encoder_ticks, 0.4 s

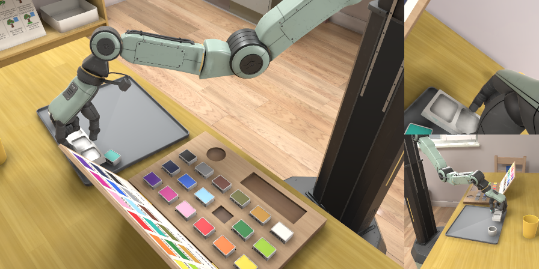R joints 22 42 64 18 -73 -30, 793 -202 923, 1 0 -100, 99 14 1, 27, tips 20 23 149, 20 86 150, 8 52 82, -13 48 73. Torso joints 662. Base. Camera 865 564 1607, -36 -64 -68, -87 49 0
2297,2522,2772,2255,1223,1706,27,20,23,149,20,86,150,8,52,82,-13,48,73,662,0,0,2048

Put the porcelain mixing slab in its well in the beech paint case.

2267,2407,3023,2233,1098,1772,12,20,38,146,22,70,147,8,52,77,-13,49,70,663,0,0,2048
